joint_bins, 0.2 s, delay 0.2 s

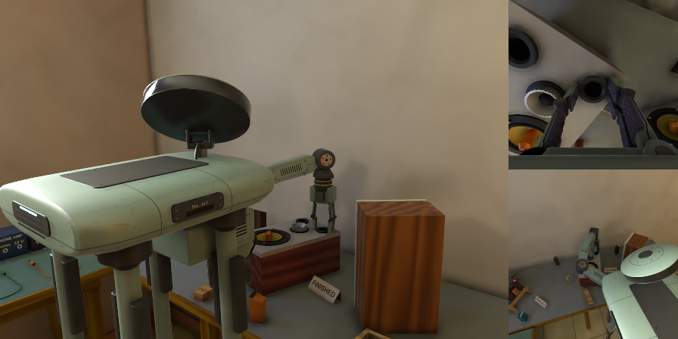R joints -53 106 78 87 72 103 -54, 749 61 169, -4 -3 -100, 28 -96 1, 47. Torso joints 604. Base. Camera -483 -776 701, 71 67 -21, 68 -73 -3

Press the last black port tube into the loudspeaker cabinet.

128 130 127 126 127 130 128 82 128 128 128 128
